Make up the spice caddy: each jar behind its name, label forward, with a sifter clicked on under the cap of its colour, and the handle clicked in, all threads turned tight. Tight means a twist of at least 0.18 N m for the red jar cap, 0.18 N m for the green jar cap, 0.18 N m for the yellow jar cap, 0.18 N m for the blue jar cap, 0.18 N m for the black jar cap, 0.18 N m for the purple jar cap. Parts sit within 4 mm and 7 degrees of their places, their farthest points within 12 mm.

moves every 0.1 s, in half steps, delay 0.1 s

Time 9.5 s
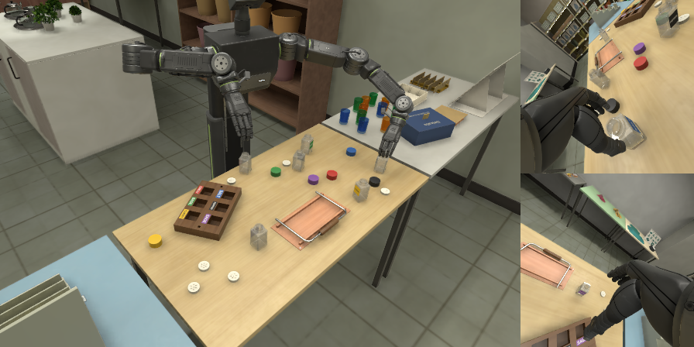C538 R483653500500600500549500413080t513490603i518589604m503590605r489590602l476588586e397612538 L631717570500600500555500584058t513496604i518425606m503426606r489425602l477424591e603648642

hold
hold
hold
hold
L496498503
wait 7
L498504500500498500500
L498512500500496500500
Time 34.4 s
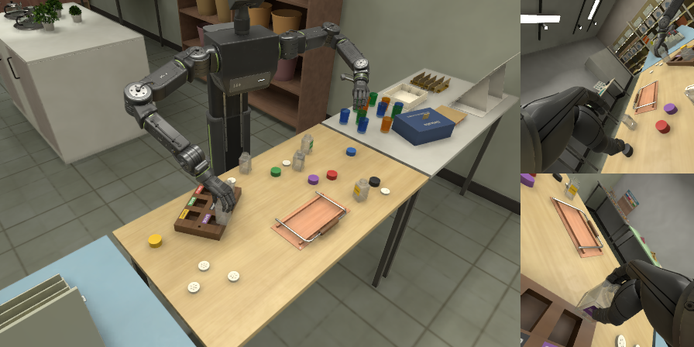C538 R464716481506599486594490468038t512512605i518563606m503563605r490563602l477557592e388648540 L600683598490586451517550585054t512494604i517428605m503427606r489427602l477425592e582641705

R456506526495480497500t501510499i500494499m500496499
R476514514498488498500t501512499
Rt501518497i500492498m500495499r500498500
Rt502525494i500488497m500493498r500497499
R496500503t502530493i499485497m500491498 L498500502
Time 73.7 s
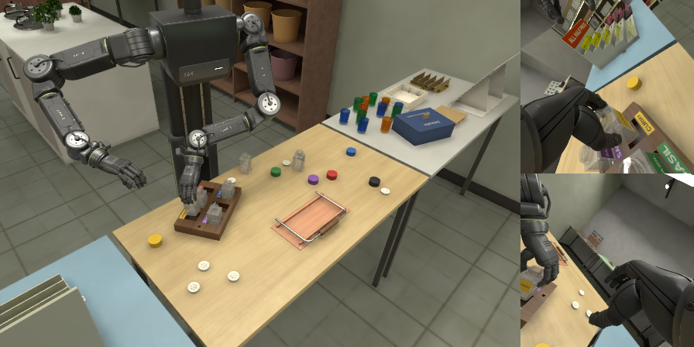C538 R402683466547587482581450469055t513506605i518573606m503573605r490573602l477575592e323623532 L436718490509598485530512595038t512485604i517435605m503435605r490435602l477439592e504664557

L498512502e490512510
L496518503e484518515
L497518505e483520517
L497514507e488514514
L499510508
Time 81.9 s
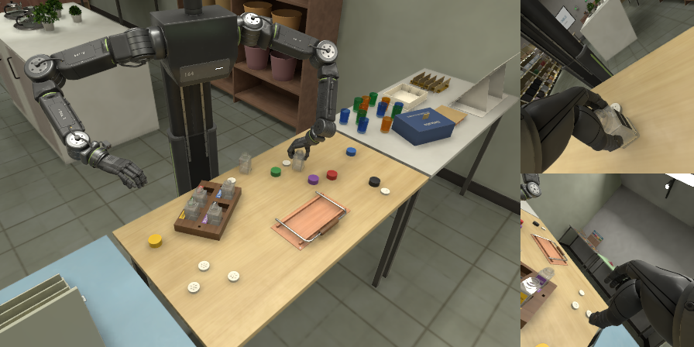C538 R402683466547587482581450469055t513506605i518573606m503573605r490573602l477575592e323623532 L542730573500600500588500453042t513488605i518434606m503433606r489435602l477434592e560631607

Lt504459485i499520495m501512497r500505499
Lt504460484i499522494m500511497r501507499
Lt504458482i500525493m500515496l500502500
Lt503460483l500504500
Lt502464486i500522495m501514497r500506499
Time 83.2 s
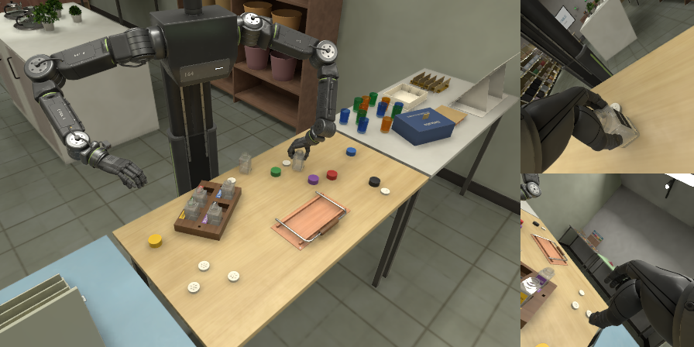C538 R402683466547587482581450469055t513506605i518573606m503573605r490573602l477575592e323623532 L542729572500600500589500454038t512486604i518436605m504436606r489436602l477440592e560630607

L450438460498470502500t502467489i500517496m500510497r501505499
L426440438497454505500e505482505
L404448417497440507500t502468490e503488493
L393456407495432507500t502469491i499516497e501496484
L386458402495428507500t501472492i499514497m500509498r500504499e500500478
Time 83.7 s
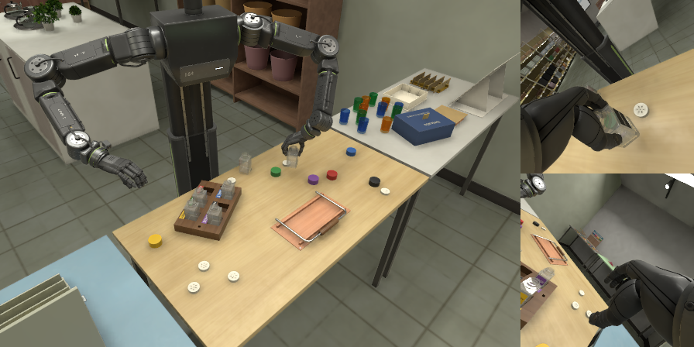C538 R402683466547587482581450469055t513506605i518573606m503573605r490573602l477575592e323623532 L530719561498600499598501478038t512486604i518436605m503436605r490436602l477440592e561627608

L384460402495426507500t501476494i499512498m500508498e499502470
L381460401493426505500t501479495i500511498m500507498e497504460
L383462400493426505500t500481496i500509499r500503500e496498442
L384462402491428506500t500482497m500506499e492498428
L384462404491430506500t500481496e486518433
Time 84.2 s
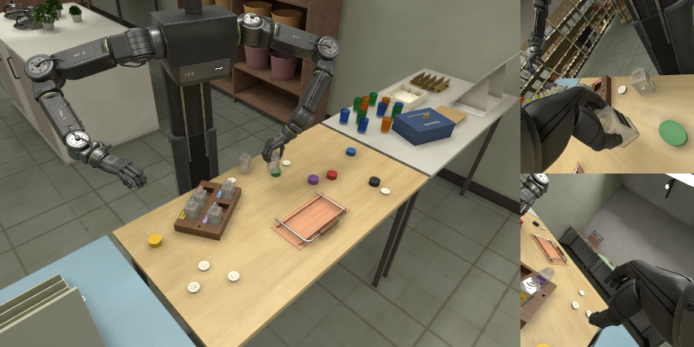C538 R402683466547587482581450469055t513506605i518573606m503573605r490573602l477575592e323623532 L507712541498600495596503528038t513486605i518435605m503436605r489436602l477440592e561627599

L382460407491432506500t500477494i500512497m501507498e475554448
L380460405489432504500t501475494i500513498m501508498r500504499
L381458401488428502500t501472492i499515497m501509497
L383458396486424502500t502470491i499516497r500505499
L385462396486422502500
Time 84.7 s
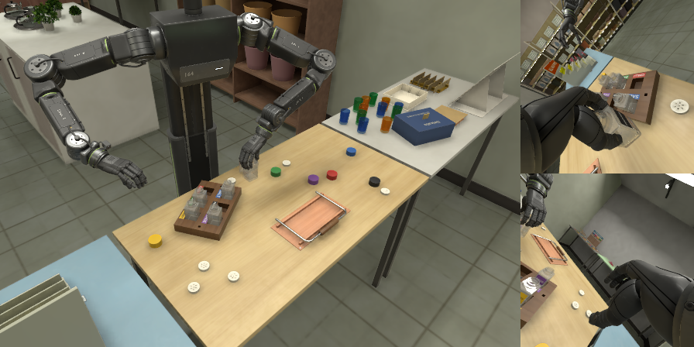C538 R402683466547587482581450469055t513506605i518573606m503573605r490573602l477575592e323623532 L484705522501600490574506568038t512486605i518435605m504436605r489436602l477440592e552643588

L389472399486424500500
L399492410490432500500t501472492i500515497m500509498r501504499e375598422
L419520429492446499500t501474493i500514497e386578441
L443548451494462499500t501476493i499513497m500508498e409560465
L467576475t501477494i499512497r500503500e434546491
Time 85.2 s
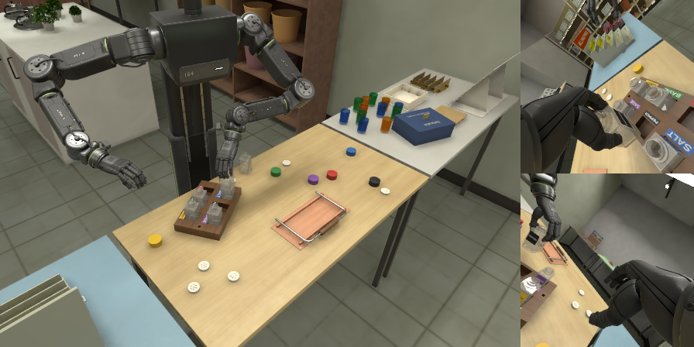C538 R402683466547587482581450469055t513506605i518573606m503573605r490573602l477575592e323623532 L464703503507599486536510593038t513486605i518435605m503436605r490436602l477440592e530662574

L486586490496490499500t501478495i499511498m500507498e456536506
L496576501t501477494i500512498
L498556502t501475494i500513498m500508498r500504499
hold
L499514504t501473493i499514497
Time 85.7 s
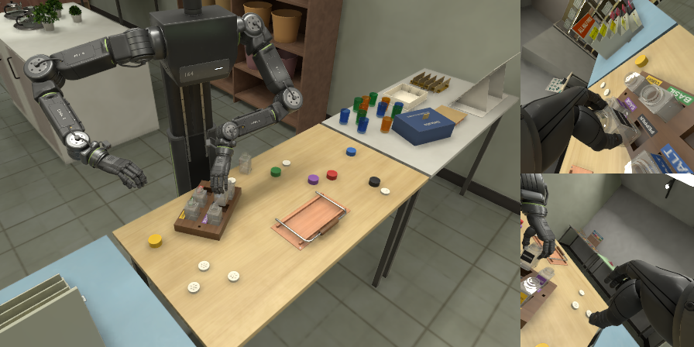C538 R402683466547587482581450469055t513506605i518573606m503573605r490573602l477575592e323623532 L462717501508599485530512595038t513486604i518435605m503436605r489436602l477440592e524667576

hold
Lt501474493
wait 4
L502498502
hold
hold
L500498502499500496500
L498498502499498494500
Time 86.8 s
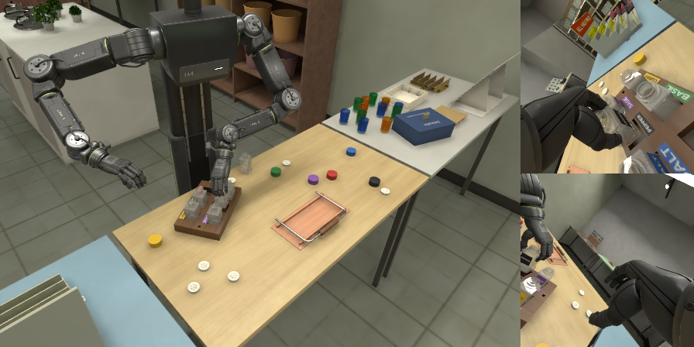C538 R402683466547587482581450469055t513506605i518573606m503573605r490573602l477575592e323623532 L462718501508599485530512595038t513486604i517435605m503436605r489436602l477440592e524667576

L496498503497498492500
L494500503497498492500
L496504503
L498508502499500496500
L501514504
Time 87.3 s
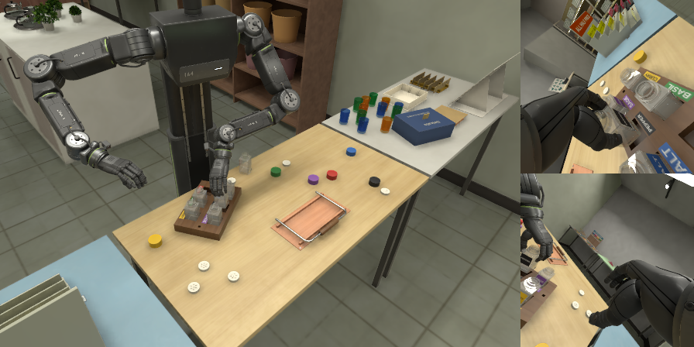C538 R402683466547587482581450469055t513506605i518573606m503573605r490573602l477575592e323623532 L461719501513598484530512595038t513486604i517435605m503436605r489436602l477440592e522668575

L499516504
L499514506
L497508509
L497504509
L499502506502500502500
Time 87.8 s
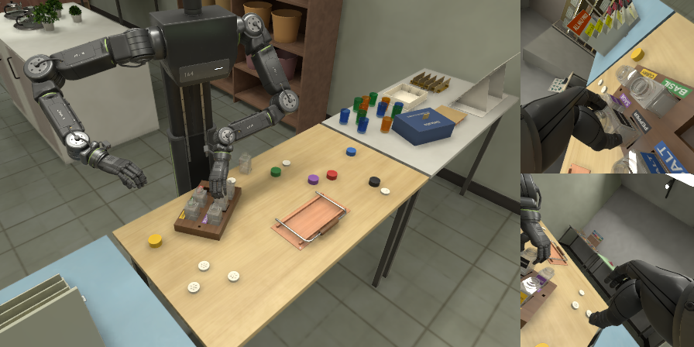C538 R402683466547587482581450469055t513506605i518573606m503573605r490573602l477575592e323623532 L461722501514598484530511595038t513486604i517435605m503436605r489436602l477440592e521669576

L502504500509500505500
L505506495516500509500
L508510488522500512500
L510512486525500514500
L508508488
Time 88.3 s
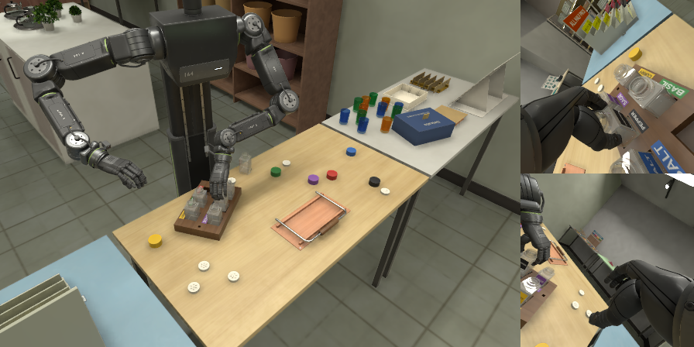C538 R402683466547587482581450469055t513506605i518573606m503573605r490573602l477575592e323623532 L461723500509599492530505595038t512486604i517435605m503435605r489436602l477440592e522667573

hold
hold
hold
hold
hold
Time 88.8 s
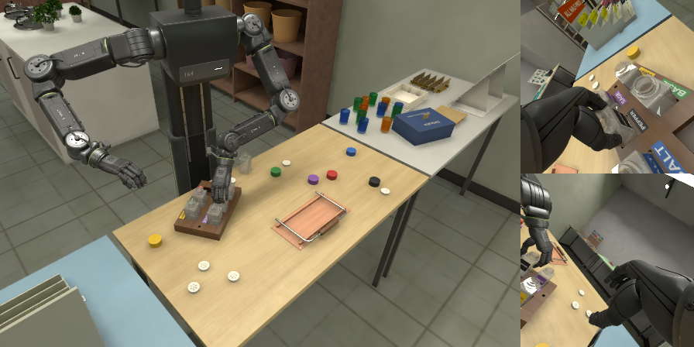C538 R402683466547587482581450469055t513506605i518573606m503573605r490573602l477575592e323623532 L462724499505600498530500595038t512486604i517435605m503436605r489436602l477440592e522666572

L502506502
L502514502t501480496i500510499m501507499r500503500
L502520502t500493499i500504500m500502500r500501500
L500520502t500501500i500499500m500499500r500499500l500499500
L501514504t500501500i500499500m500499500r500499500l500498500
L501508504t500501500i500498500m500498500r500498500l500497500
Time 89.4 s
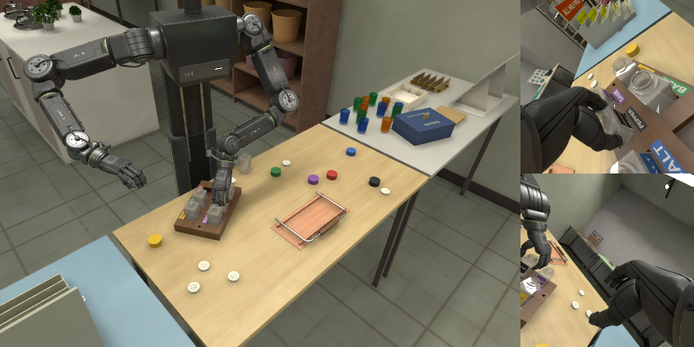C538 R402683466547587482581450469055t513506605i518573606m503573605r490573602l477575592e323623532 L462728499505600498530500595042t512488605i517434605m503434606r489435602l477439592e521667572

Lt500502500i500498500m500498500r500497500l500497500
Lt500506500i500495500m500495500r500494500l500493500
Lt500507500i500493500m500494500r500493500l501489500
Lt500505500i500496500
Lt500502500l501496500
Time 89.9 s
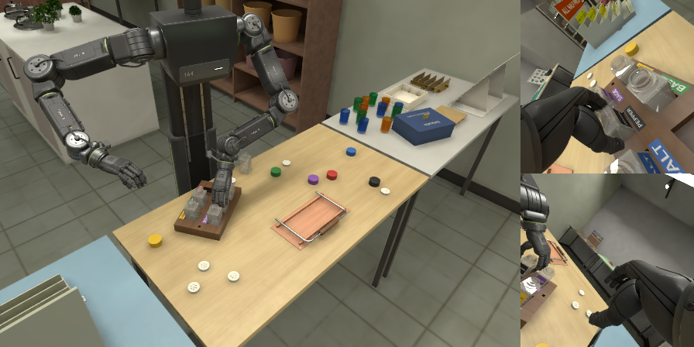C538 R402683466547587482581450469055t513506605i518573606m503573605r490573602l477575592e323623532 L462728499505600498530500596055t512495605i518427605m503428606r489427602l477427592e521667573

Lm501498499l500499500
Ll500498500
Lt500499500
hold
L500492502
L500482502e507490491
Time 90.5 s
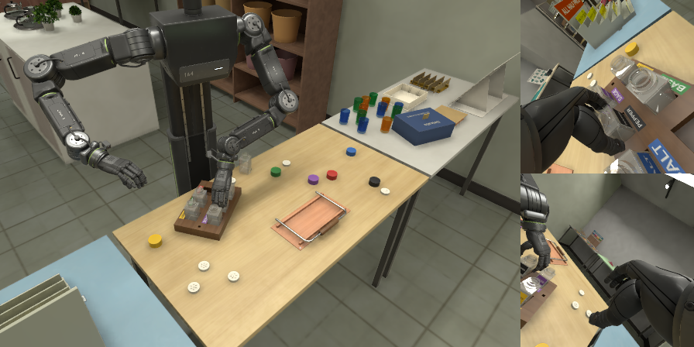C538 R402683466547587482581450469055t513506605i518573606m503573605r490573602l477575592e323623532 L462728499505600498530500596055t512494605i518427605m504427605r489427602l477425592e521667573

L501464504m500500501
L503442508500504502500
L507426519500512502500t500501500i500499500m500499500r501499500l500499500
L513424540500526502500
L521438565502544500500r500499500
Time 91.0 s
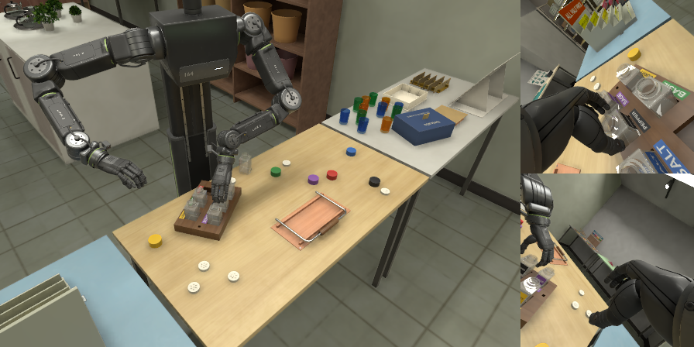C538 R402683466547587482581450469055t513506605i518573606m503573605r490573602l477575592e323623532 L462719500505600498533500594056t512495605i518427605m504426605r490426602l477424591e527663572

L529458588502560502500
L534476606502572502500
L538490613503578504500e592422537
L539498617503580504500
L541502619503580504500
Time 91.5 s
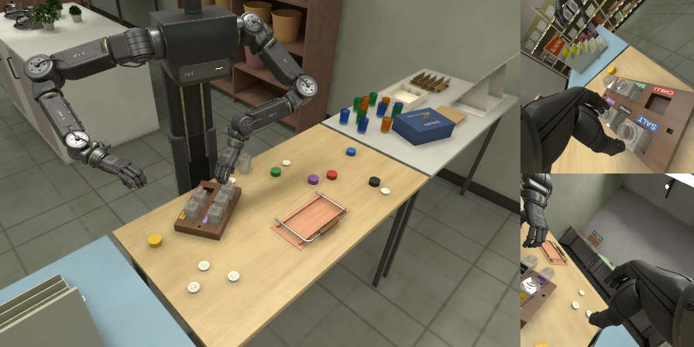C538 R402683466547587482581450469055t513506605i518573606m503573605r490573602l477575592e323623532 L468712518503600497570500572057t512495605i518426605m504426605r489426602l477424591e544651579

L541502619504580501500
L541502619504580501500
L539504617504580501500
L539504617504580501500
L538504615504580501500
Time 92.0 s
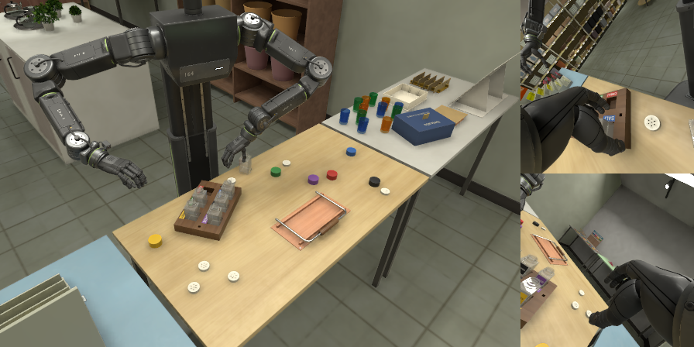C538 R402683466547587482581450469055t513506605i518573606m503573605r490573602l477575592e323623532 L476713542501600497597499524057t512495605i518426605m504426605r489426602l477424591e554635583

L540504613504580501500
L534504606504574501500
L530506592504564501500
L522512571504548501500
L516518546504532499500
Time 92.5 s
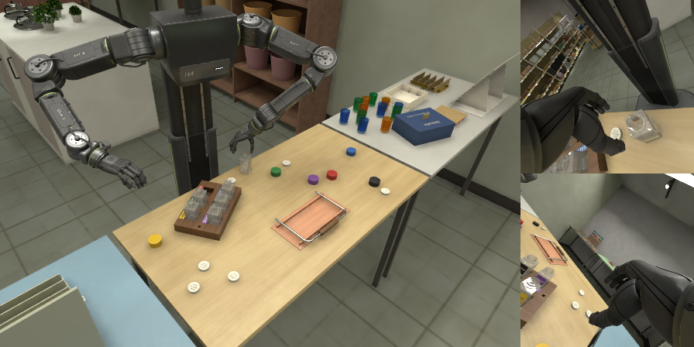C538 R402683466547587482581450469055t513506605i518573606m503573605r490573602l477575592e323623532 L482714562500600499597500474057t512495605i518426605m504426605r489426602l477424591e557630586

L508520525
L504514511
hold
hold
hold
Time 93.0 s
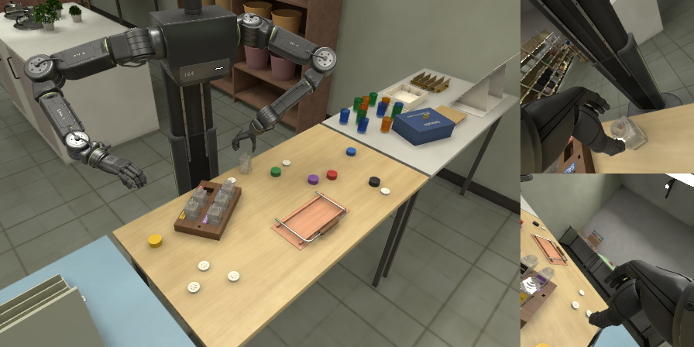C538 R402683466547587482581450469055t513506605i518573606m503573605r490573602l477575592e323623532 L484716566500600500594500465057t512495605i518426605m504426605r489426602l477424591e557631586

L501500504
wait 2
L500508502498502500500
L498516502
L498532502500504500500
L498546502e486538502
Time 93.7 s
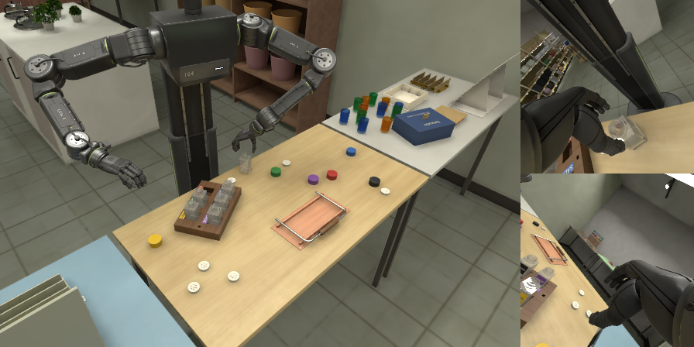C538 R402683466547587482581450469055t513506605i518573606m503573605r490573602l477575592e323623532 L483720566500600500593500463057t512495605i518426605m504426605r489426602l477424591e556632585

L500558502
L500560502t500498500i500502500m500503500r500503500l500503500
L500552502t500492500i500508500m500508500r500508500l500508500
L500538502t500489500i500511500m500512500r500512500l500511500
Lt500499500i500501500m500502500r500505500l499504499
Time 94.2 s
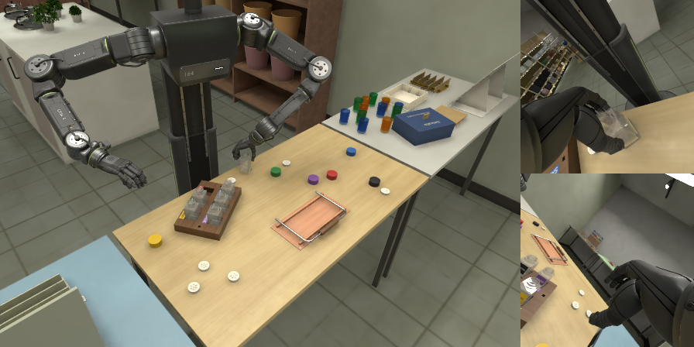C538 R402683466547587482581450469055t513506605i518573606m503573605r490573602l477575592e323623532 L483730566500600501593500463043t512489605i518433606m504433605r489433602l478433592e553640585

Lt501489498i500505499m500503499r500504500l499503499
Lt502472493i500513497m500506498r500503499
Lt504459484i499522494m500512497r501506499
Lt504460484i499522495r501507499
Lt504459483i500525494m500514497l500502500
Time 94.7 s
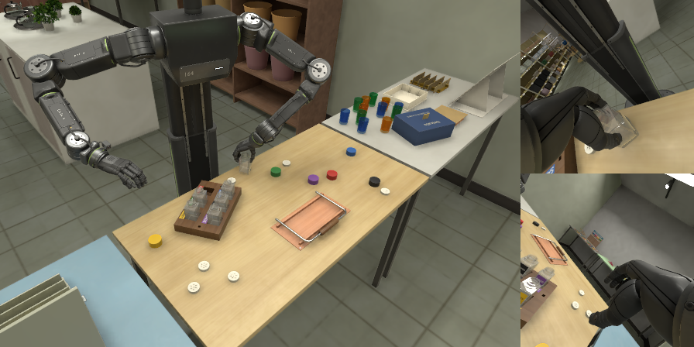C538 R402683466547587482581450469055t513506605i518573606m503573605r490573602l477575592e323623532 L483731566500600500593500463037t513484604i517434605m503435605r489435602l477436591e553640585

Ll500503500
Lt502462484i500524494m500513497
Lt501466488i499519495m500511497r500505499
Lt500472491i499516496m500508498r500504499
Lt499477494i499514498m501507499
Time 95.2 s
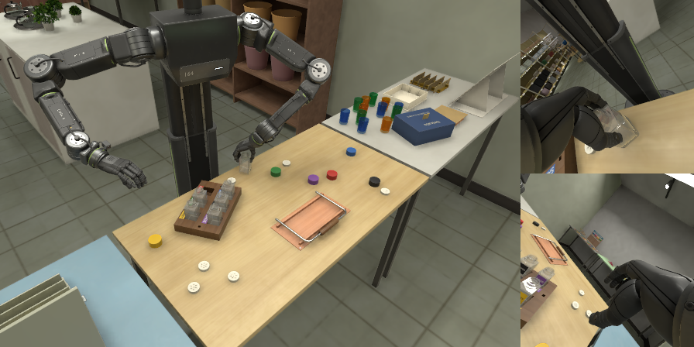C538 R402683466547587482581450469055t513506605i518573606m503573605r490573602l477575592e323623532 L483730566500600500593500463038t513485604i517435605m503435605r489436602l477439591e553640585

Lt499480495i500512498r500503500
Lt499482496i500511498m500506499
Lt499483496
L498490500t499480495
L495478495t500474493i500514497m500508498r501504499
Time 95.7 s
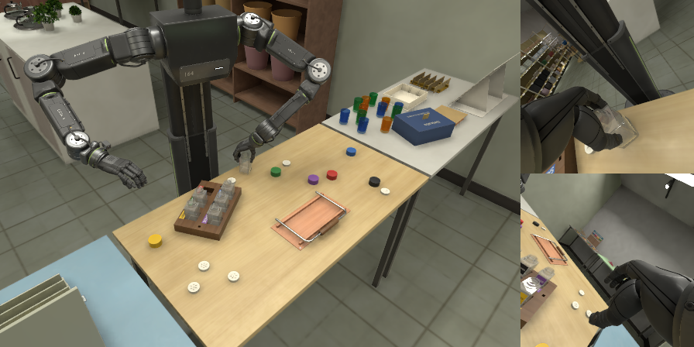C538 R402683466547587482581450469055t513506605i518573606m503573605r490573602l477575592e323623532 L483730566500600500593500463038t512486604i517435605m503435605r489436602l477439591e553640585

L479462475498498502500t502468490i500517497m501509498r501505499
L461454452497496507500t502465488i500519496m501510497
L438454423495496509500
L421460404494494511500t502466489e463510427
L410466392494494511500t502468490i499517496e449516415
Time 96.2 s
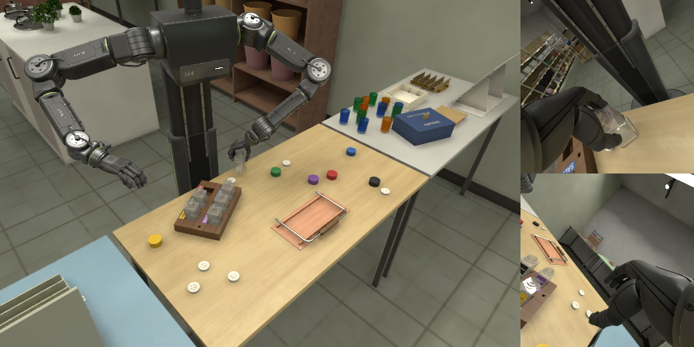C538 R402683466547587482581450469055t513506605i518573606m503573605r490573602l477575592e323623532 L475723555496600498594503465038t512486604i518436605m504435605r490436602l477439591e550640578

L405468386494494513500t501471492i499515497m500508498e441518415
L405470383492494514500t501475493i499513497m500507498r500504499e435518420
L405472386492494514500t501477495i499512498e431520427
L415476397492494512500t500479495i500511498m500506499r500503499e432520437
L428484413494494511500e439518450
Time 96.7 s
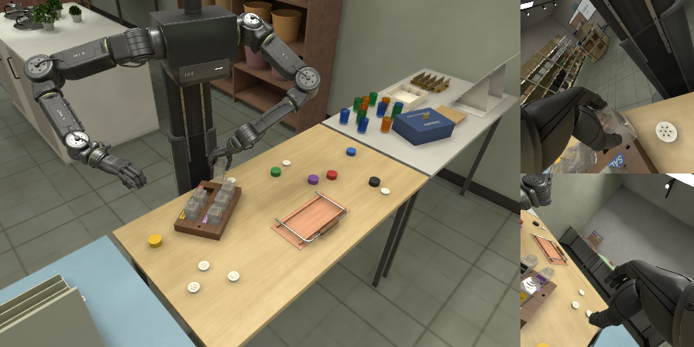C538 R402683466547587482581450469055t513506605i518573606m503573605r490573602l477575592e323623532 L456717532488599494594509468038t512486604i517435605m504435605r489436602l477439591e537643562

L449496440r500503500
L470508465t501475493i499513497m500507498
L485512484496498503500t502472492i499515497m500509498
Lt502471492i499516497r500505499
Lt502469490i500517496
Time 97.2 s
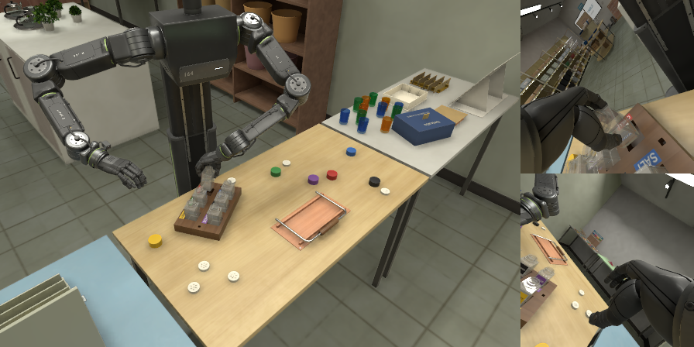C538 R402683466547587482581450469055t513506605i518573606m503573605r490573602l477575592e323623532 L449718523485599492595512470038t512486604i517435605m504435605r489436602l477439591e531646558

Lt502469491
Lt502470491i500516497
Lt502471492i500515497
Lt501473493m500508498
Lt501474493i500513497r501504499
L501502504t501476494i499513498m500507498
L501508504t501477494i499512498
L501516504r500503500
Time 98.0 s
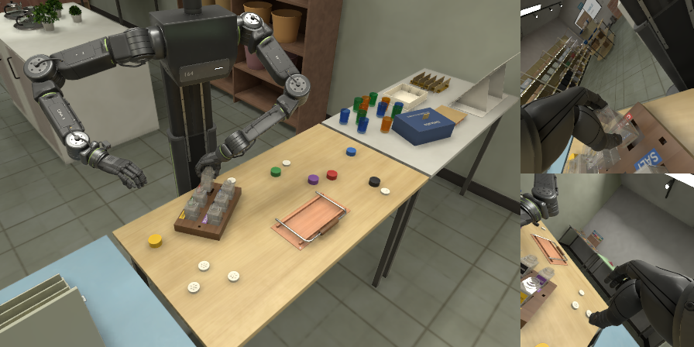C538 R402683466547587482581450469055t513506605i518573606m503573605r490573602l477575592e323623532 L449719523485598492595512470038t513486604i517435605m503435605r490436602l477439591e530647558

L501518504
L503518504t501475493i500514497
L505512505t501473493m500508498r500504499
L507506505i500515497
L507502505500500498500
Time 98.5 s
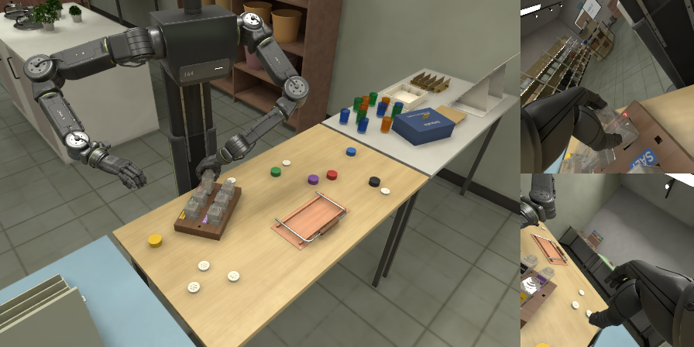C538 R402683466547587482581450469055t513506605i518573606m503573605r490573602l477575592e323623532 L450722524485598492595512470038t513486604i517435605m503435605r489436602l477439591e530649559

L503502504503500493500
L496504501506500487500
L491508495511500480500
L486512492512500476500t501474493i500514497m501508498
L486512492510500478500
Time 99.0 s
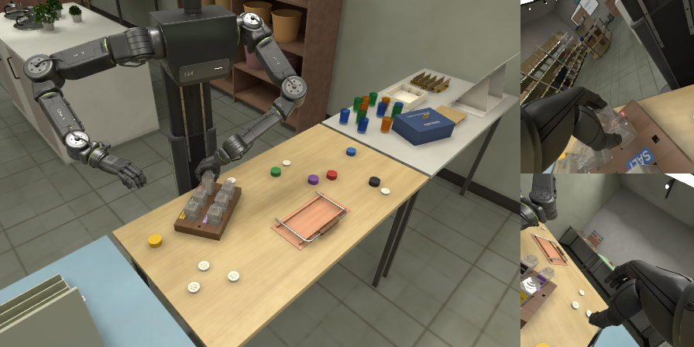C538 R402683466547587482581450469055t513506605i518573606m503573605r490573602l477575592e323623532 L449723523493600496595505470038t512486604i517435605m503435605r489436602l477439591e526647555

L491508495
hold
hold
hold
hold
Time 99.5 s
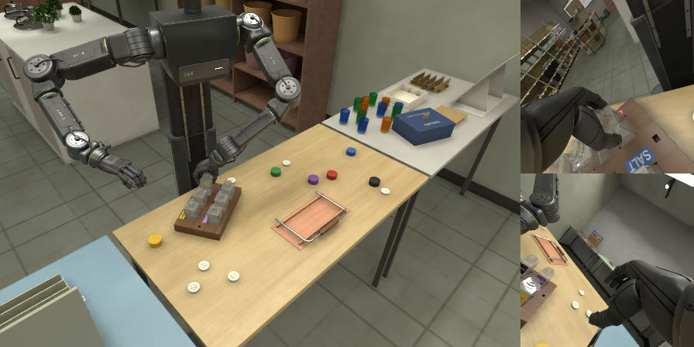C538 R402683466547587482581450469055t513506605i518573606m503573605r490573602l477575592e323623532 L448725523500600499595500470038t512486604i518435605m504435605r489436602l477439591e523647552

L500506502
L500514502502500500500t501480495i500511498m500506498r500503500
L500520502t500493499i500504500m500502500r500501500
L500520502t500501500i500499500m500499500r500499500l500499500
L500514502t500501500i500499500m500499500r500499500l500498500
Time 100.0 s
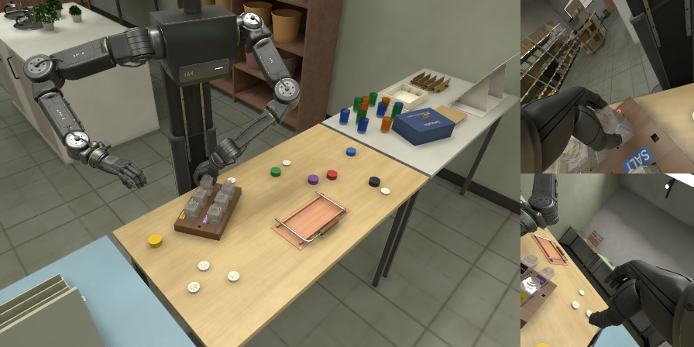C538 R402683466547587482581450469055t513506605i518573606m503573605r490573602l477575592e323623532 L448727523500600500595500470040t512487604i518434605m504434605r489435602l477439591e521648552

Lt500501500i500498500m500498500r500498500l500497500
Lt500502500i500498500m500498500r500497500l500497500
Lt500507500i500495500m500495500r500495500l500493500
Lt500507500i500493500m500493500r500494500l500489500
Li500496500m500496500
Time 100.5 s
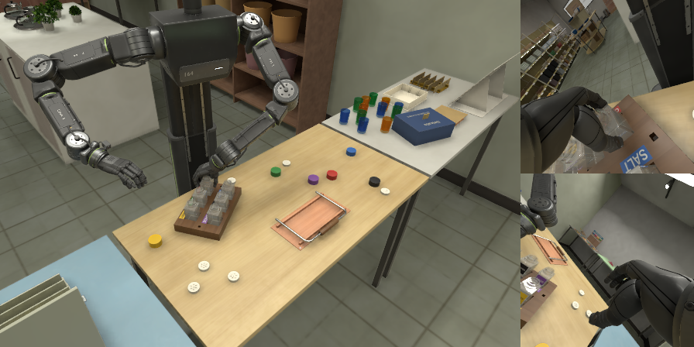C538 R402683466547587482581450469055t513506605i518573606m503573605r490573602l477575592e323623532 L448729523500600500595500470054t512494605i518427605m504427605r489428602l476428592e521649552

Lt500502500i500499500
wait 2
L501488504
L501470504e510478490
L501442504e522460486
L503420504t501498500i500502500m500502500r501501500l501501500e530448485
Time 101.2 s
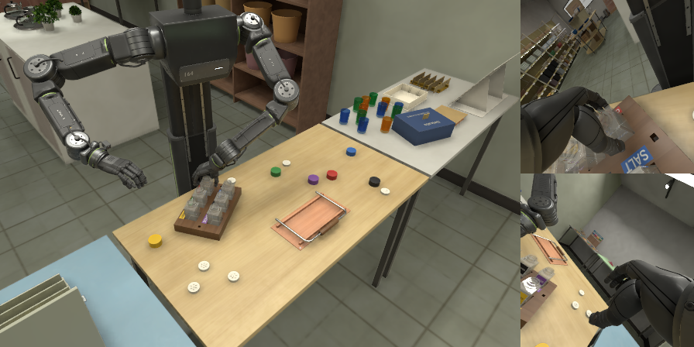C538 R402683466547587482581450469055t513506605i518573606m503573605r490573602l477575592e323623532 L448726523500600500595500470056t512495605i518427605m504427605r489427602l476425591e522646551

L513420514t501493500i500503500
L525436528t500498500i500501500l500501500
L543474549500502500500
L561512569
L575550584500504500500t500501500e559512559
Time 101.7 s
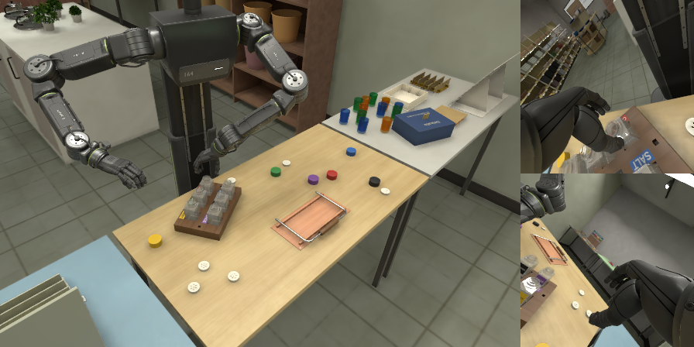C538 R402683466547587482581450469055t513506605i518573606m503573605r490573602l477575592e323623532 L452714527500600500595500470051t513492605i518429605m504429605r490428602l477427592e532639554

L581572592e554522568
L578582588502504500500e544528567
L569578579e533530561
L549566559e518528546
L531550537e507522529
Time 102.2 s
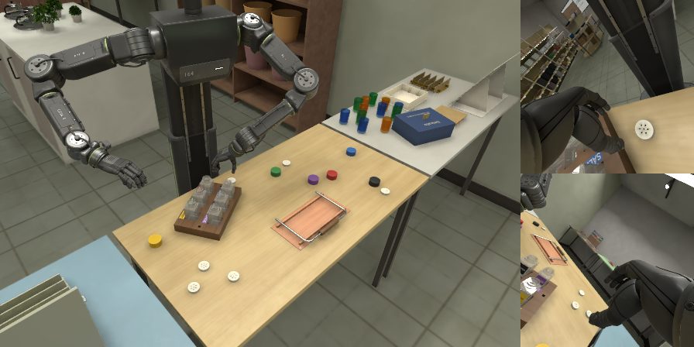C538 R402683466547587482581450469055t513506605i518573606m503573605r490573602l477575592e323623532 L467728544500600500595500468051t513492605i518429605m504429605r490428602l477427592e541644567

L515530518
hold
hold
hold
hold
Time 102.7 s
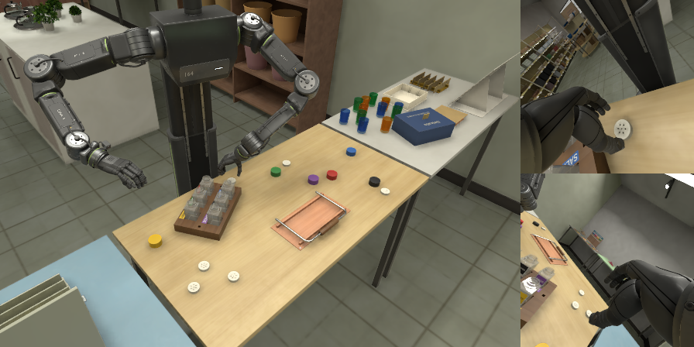C538 R402683466547587482581450469055t513506605i518573606m503573605r490573602l477575592e323623532 L469733547500600500595500468051t513492605i518429605m504429605r490428602l477427592e541646568

hold
L500500502t500502500i500497500m500499500r500502500
Lt500508501i501492501m500494501r500513496l501506501
Lt500514500i502487500m501488501r501532481l503523497
Lt500515498i502489499m501485500r501534465l506540478
Li501491498m501488499r501522464l505533462
Lm501493499r500507474l502515466
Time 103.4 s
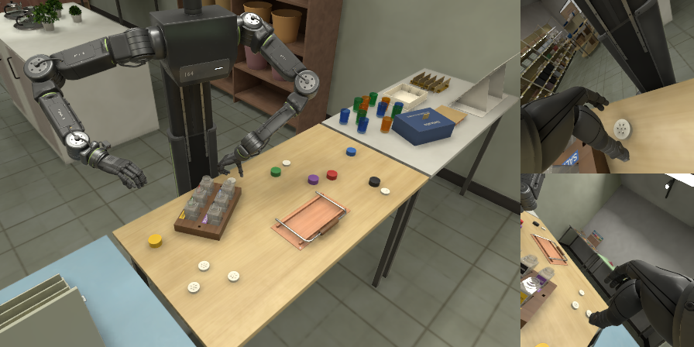C538 R402683466547587482581450469055t513506605i518573606m503573605r490573602l477575592e323623532 L469734547500600500595500468081t512509603i520412605m505412606r491466564l482469563e541646568

Lr501501488l500501480
Ll500499495
Lr500500498l501500498
L500502502t500490501i500507501m500504500r500500498l500499498
L500510502t500485501i500513501m500510500
L500522502t500485501i500514501m500512500
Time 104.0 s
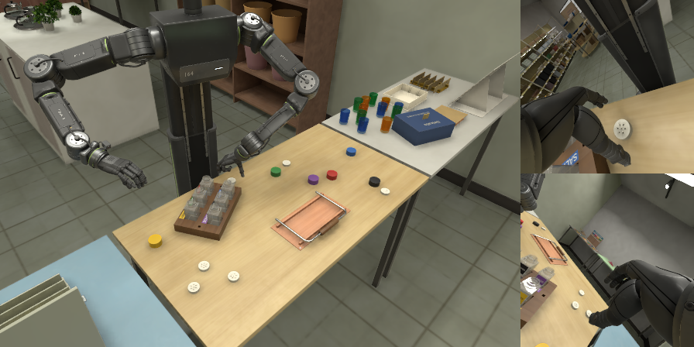C538 R402683466547587482581450469055t513506605i518573606m503573605r490573602l477575592e323623532 L469734546500600500595500468078t512505604i520415605m505413605r491466556l482467551e540647568

L498540500t500493500i500510500m500512500
L498548500t500492500m500512500
L498544500t500489500i500508500m500512500
L500532502t500487500i500511500m500512500
L500518502t500490500i500511500m500511500
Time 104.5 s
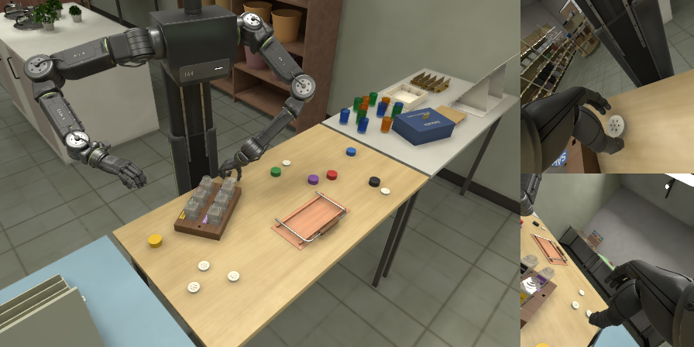C538 R402683466547587482581450469055t513506605i518573606m503573605r490573602l477575592e323623532 L469742546500600501595500468039t512486604i520433606m505435605r492466555l482467550e537652569

L500508502t500497500i500505500m500505500
Lt500499500i500502500
Lt502481495i499509498m500509497r500500499l501500499
Lt504466487i498517495m499516493r500500497l501500498
Lt505460481i498520493m499520491
